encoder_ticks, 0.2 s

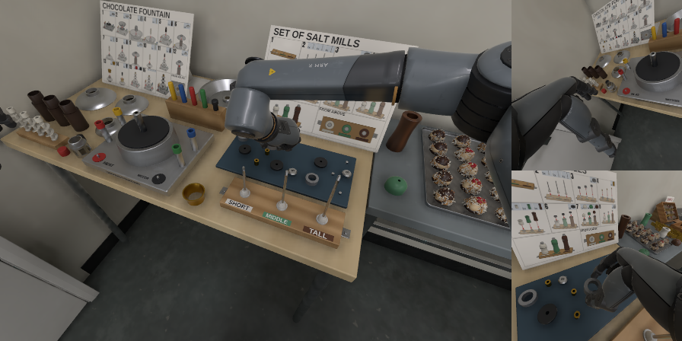R joints 94 39 -90 88 -118 92 -28, 606 -51 960, 39 15 -91, 29 -96 -4, 19, tips 16 20 124, 25 66 125, 6 44 66, -13 41 59. L joints 84 130 -78 117 -91 62 -141, 443 452 1108, 1 1 -100, -88 -47 -1, 96, tips 17 13 122, 29 -106 123, 6 -107 125, -18 -107 121. Torso joints 640. Base. Head 0 49. Camera 128 0 1392, 66 0 -75, 0 -100 0
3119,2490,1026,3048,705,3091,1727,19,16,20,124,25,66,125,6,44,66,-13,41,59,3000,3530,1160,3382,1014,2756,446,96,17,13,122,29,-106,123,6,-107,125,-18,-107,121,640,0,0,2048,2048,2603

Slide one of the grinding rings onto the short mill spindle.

3152,2485,1051,3121,740,3149,1767,3,18,31,122,24,56,122,6,45,65,-13,41,58,3000,3531,1160,3384,1014,2756,446,96,17,13,122,29,-106,123,6,-107,125,-18,-107,121,640,0,0,2048,2048,2603
